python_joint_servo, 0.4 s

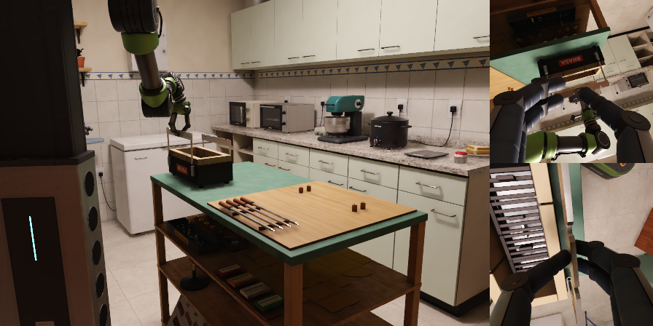R joints -1 38 72 -27 -94 -125, 692 -243 231, -10 14 -99, -48 86 17, 0, tips 0 -8 144, 12 8 146, -12 8 145. L joints -12 -29 141 -1 -35 -131, 440 79 289, 53 -60 -60, 84 41 34, 16, tips 0 17 146, 12 -15 146, -12 -16 146. Torso joints 792. Base. Camera -1046 -479 440, 98 -4 -20, -4 -100 -2
right.servo_j([-0.014, 0.670, 1.250, -0.468, -1.649, -2.177])
right.gripper.move(0.000)
right.move_thumb(0.000, -0.008, 0.144)
right.move_index(0.012, 0.008, 0.146)
right.move_middle(-0.012, 0.008, 0.145)
left.servo_j([-0.210, -0.511, 2.460, -0.020, -0.617, -2.281])
left.gripper.move(0.016)
left.move_thumb(0.000, 0.017, 0.146)
left.move_index(0.012, -0.015, 0.146)
left.move_middle(-0.012, -0.016, 0.146)
torso.move(0.792)
base.move(0.000, 0.000, 0.000)

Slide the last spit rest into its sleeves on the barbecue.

right.servo_j([-0.014, 0.663, 1.229, -0.467, -1.624, -2.165])
right.move_thumb(0.000, 0.015, 0.131)
right.move_index(0.012, -0.012, 0.136)
right.move_middle(-0.012, -0.012, 0.135)
left.servo_j([-0.210, -0.512, 2.460, -0.019, -0.616, -2.282])
left.gripper.move(0.015)
left.move_middle(-0.012, -0.016, 0.147)
